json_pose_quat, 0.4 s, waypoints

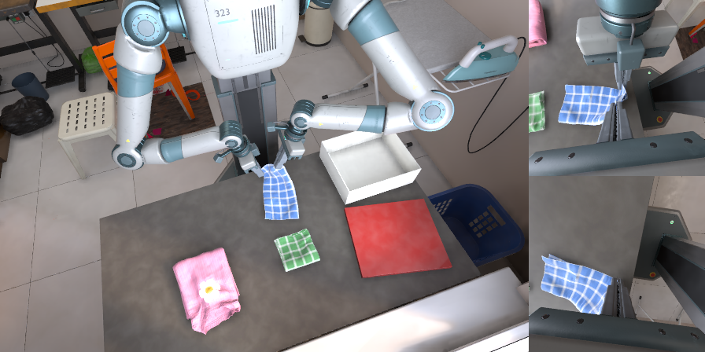R 217 -36 40, 3 28 -96, -100 1 -3, 2. L 242 30 100, -5 -32 -95, -100 1 4, 3. Base. Camera 865 -131 1048, -53 9 -85, 27 96 -7
{"right": {"position": [0.217, -0.036, 0.040], "rotation": [0.112, -0.698, 0.702, 0.090], "gripper": 0.002}, "left": {"position": [0.242, 0.030, 0.100], "rotation": [0.132, 0.695, -0.700, 0.100], "gripper": 0.003}, "base": [0.000, 0.000, 0.000]}

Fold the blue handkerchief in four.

{"right": {"position": [0.233, -0.037, 0.066], "rotation": [0.100, -0.656, 0.744, 0.079], "gripper": 0.004}, "left": {"position": [0.253, 0.048, 0.106], "rotation": [0.145, 0.654, -0.738, 0.081], "gripper": 0.005}}
